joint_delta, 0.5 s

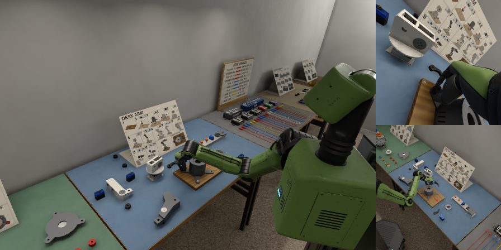R joints 14 34 94 -89 41, 496 -461 42, -15 -14 -98, 67 -74 0, 9, tips 10 31 125, 18 65 126, 7 44 72, -10 41 64. Torso joints 700. Base. Camera 323 517 826, 14 -88 -46, -98 -19 6

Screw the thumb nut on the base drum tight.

R500501501500501508t502494500i499504500m500500500r500500500 B500500500
